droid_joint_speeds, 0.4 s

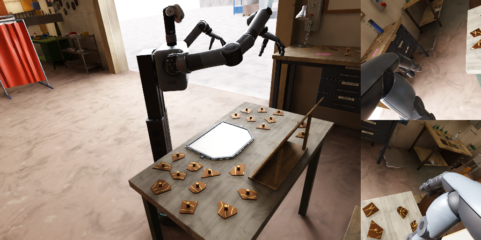R joints 90 36 -51 74 -121 92 -129, 630 26 458, 0 0 -100, 100 0 0, 96, tips 17 -13 122, 29 106 123, 6 107 125, -18 107 121. L joints -28 58 66 132 85 -97 8, 337 505 416, 0 0 -100, -100 0 0, 96, tips 17 13 122, 29 -106 123, 6 -107 125, -18 -107 121. Torso joints 790. Base. Camera 251 -1393 802, -13 87 -47, 99 9 -10

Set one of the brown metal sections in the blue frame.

[0.01, -0.01, 0.00, 0.00, 0.00, 0.00, 0.00, 0.00, 0.000, 0.000, 0.000, 0.000, 0.000, 0.000, 0.000, 0.000, 0.000, 0.000, 0.000, 0.000, 0.00, 0.00, 0.00, -0.01, 0.00, 0.00, -0.01, 0.00, 0.000, 0.000, 0.000, 0.000, 0.000, 0.000, 0.000, 0.000, 0.000, 0.000, 0.000, 0.000, 0.000, 0.017, -0.002, -0.618]
